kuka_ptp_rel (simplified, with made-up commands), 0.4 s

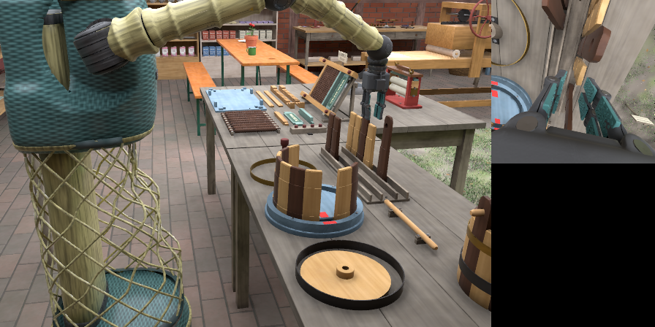R joints 111 6 36 59 -40 -64 -62, 959 -47 234, 0 0 -100, 100 4 0, 34. Torso joints 723. Base. Camera 329 -1619 666, 10 93 -36, 99 -11 1

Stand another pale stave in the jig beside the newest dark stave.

PTP_REL {A1 -2.12, A2 -1.62, A3 0.19, A4 -3.71, A5 0.11, A6 -1.10, A7 -1.90}
